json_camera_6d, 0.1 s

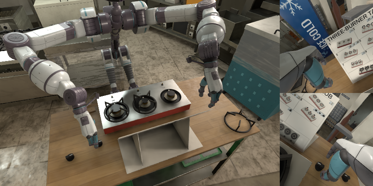R -235 243 846, 5 75 66, 38 59 -71, 35, tips 21 20 153, 21 96 155, 9 54 92. L 341 33 838, 0 70 71, -32 -67 67, 36, tips 22 -19 153, 21 -97 154, 9 -54 93. Base. Camera 817, -2 -71 -70
{"right": {"position": [-0.235, 0.243, 0.846], "rotation": [0.925, -0.279, 0.257, 0.376, 0.595, -0.710], "gripper": 0.035, "thumb": [0.021, 0.020, 0.153], "index": [0.021, 0.096, 0.155], "middle": [0.009, 0.054, 0.092]}, "left": {"position": [0.341, 0.033, 0.838], "rotation": [-0.946, 0.228, -0.229, -0.323, -0.672, 0.666], "gripper": 0.036, "thumb": [0.022, -0.019, 0.153], "index": [0.021, -0.097, 0.154], "middle": [0.009, -0.054, 0.093]}, "base": [0.000, 0.000, 0.000]}

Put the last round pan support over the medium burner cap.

{"right": {"position": [-0.235, 0.244, 0.847], "rotation": [0.925, -0.279, 0.257, 0.377, 0.595, -0.710], "gripper": 0.035, "thumb": [0.021, 0.020, 0.153], "index": [0.021, 0.096, 0.155], "middle": [0.009, 0.054, 0.092]}, "left": {"position": [0.396, 0.042, 0.838], "rotation": [-0.898, 0.320, -0.302, -0.440, -0.629, 0.642], "gripper": 0.037, "thumb": [0.021, -0.018, 0.153], "index": [0.021, -0.098, 0.154], "middle": [0.009, -0.054, 0.093]}, "base": [0.000, 0.000, 0.000]}
